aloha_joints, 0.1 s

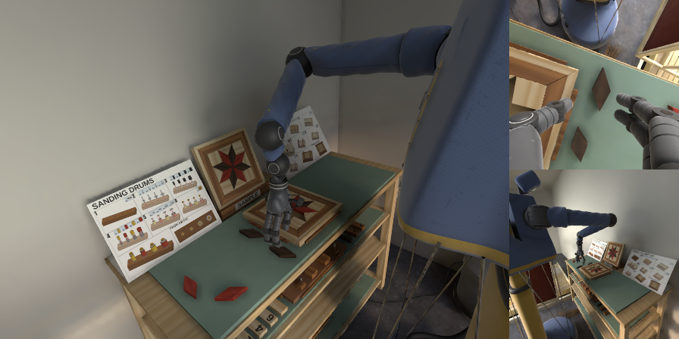R joints 87 19 -113 119 -66 -15 96, 534 31 88, 0 7 -100, -3 100 7, 73, tips 0 -48 177, 15 47 178, -15 47 178. Torso joints 883. Camera 132 752 773, 49 -74 -46, -86 -51 -10
[1.514, 0.332, -1.970, 2.084, -1.157, -0.262, 1.673, 0.48, 0.000, -0.048, 0.177, 0.015, 0.047, 0.178, -0.015, 0.047, 0.178, 0.883]

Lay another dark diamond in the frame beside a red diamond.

[1.496, 0.294, -1.958, 2.084, -1.146, -0.284, 1.711, 0.48, 0.000, -0.049, 0.177, 0.015, 0.047, 0.177, -0.015, 0.046, 0.178, 0.883]
